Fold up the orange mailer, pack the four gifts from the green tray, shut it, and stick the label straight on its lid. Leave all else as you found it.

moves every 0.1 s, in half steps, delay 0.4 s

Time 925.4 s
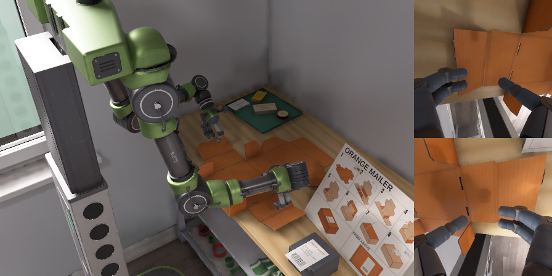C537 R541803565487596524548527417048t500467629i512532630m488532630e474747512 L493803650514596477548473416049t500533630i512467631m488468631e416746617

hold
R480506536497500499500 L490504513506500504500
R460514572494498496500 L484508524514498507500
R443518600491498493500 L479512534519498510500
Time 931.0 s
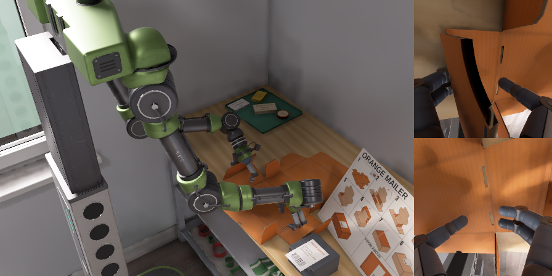C537 R554817548493599511551513415049t500467629i512533631m488532631e483745512 L521818603511598483550480416050t500533630i512466631m488466631e425746608

R498504501
R497514499
R497524499 Li500505498
R499530498 Lm500504499
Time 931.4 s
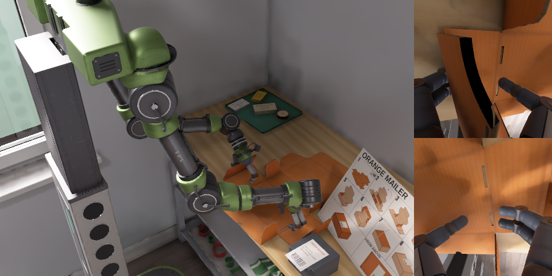C537 R553817548494599511551512415049t500467629i512533631m488532631e482745512 L521818603511598483550480416049t500533630i512467631m488467631e425745608

R500526500 L493496505
L487494516i500505498
L480492525i500505498
Rm500502502 L476490531500500500500m500502499
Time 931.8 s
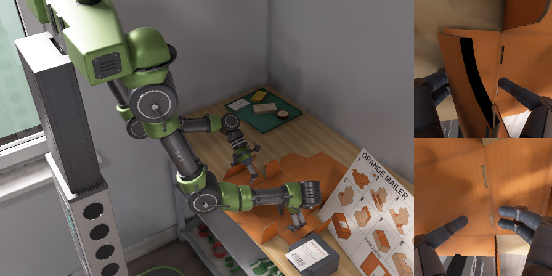C537 R553820548494599511551512415049t500467629i512533631m488532631e483745512 L521818603511598483550480416049t500533630i512467631m488468631e425745608

Ri500502502 L475480534m500501499
Ri500503503m500504503 L476468531m500500499
L477452529i500501499m500498500
Ri500503503m500504503 L482436525i500497501
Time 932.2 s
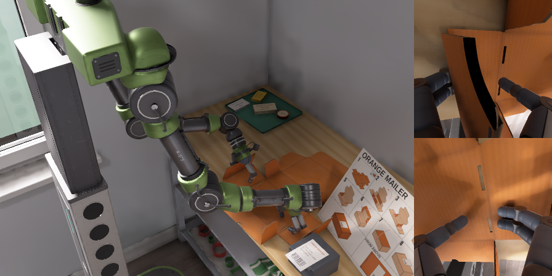C537 R554822547495599510551512415046t500467629i512530629m488530629e484745512 L519818605511598482550479416046t500533630i512470631m488470631e423746608

Ri500503503m500505503 L483420522m500498501
Ri500504503 L484412519i500496502
L485408517i500498501
Rm500506503 L488406513m500499500
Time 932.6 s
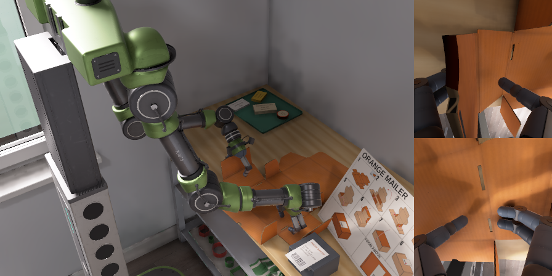C537 R554822548495599510551511415047t500467629i512531630m488530630e484745512 L515812610511598482550479416045t500533630i512472629m488470630e419747608

Ri500504503 L491404510
L494404507
Ri500505503m500506503 L496420506
Rm500507503 L497450503
